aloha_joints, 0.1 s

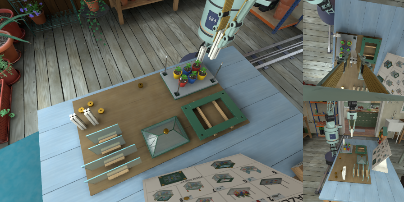R joints -19 24 111 -2 44 46, 672 221 316, 3 -1 -100, 43 90 0, 23. Torso joints 167. Base. Camera 1188 348 680, -38 -34 -86, -66 75 -1
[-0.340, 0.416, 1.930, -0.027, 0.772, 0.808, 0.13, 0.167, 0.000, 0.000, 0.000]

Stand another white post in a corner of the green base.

[-0.395, 0.388, 1.998, -0.003, 0.755, 0.846, 0.10, 0.167, 0.000, 0.000, -0.001]
